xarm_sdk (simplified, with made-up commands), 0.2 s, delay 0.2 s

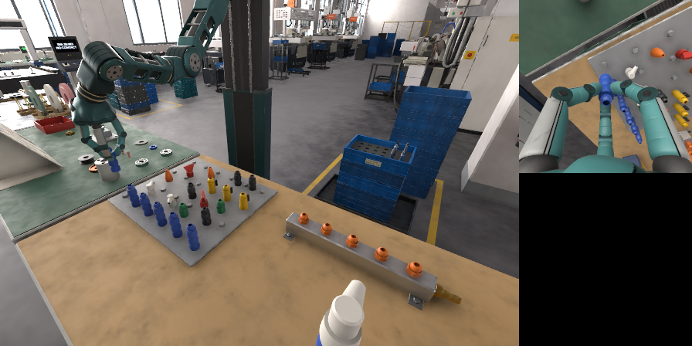R 620 -80 151, 0 0 -100, -34 94 0, 15, tips 0 -15 152, 14 8 152, -14 8 152. Base. Camera 998 527 438, -79 -33 -52, -38 93 -1
arm.set_servo_cartesian([620.3, -79.7, 150.7, 179.9, -0.1, -160.1])
arm.set_gripper_position(88)
arm.move_thumb(0.0, -15.1, 151.8)
arm.move_index(14.2, 8.2, 151.8)
arm.move_middle(-14.2, 8.2, 151.8)
base.move(0.0, 0.0, 0.0)

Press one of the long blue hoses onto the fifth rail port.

arm.set_servo_cartesian([620.5, -79.8, 160.0, 179.9, -0.2, -160.1])
arm.set_gripper_position(87)
arm.move_thumb(0.0, 9.7, 136.7)
arm.move_index(-16.6, -9.4, 127.9)
arm.move_middle(16.7, -9.4, 127.9)
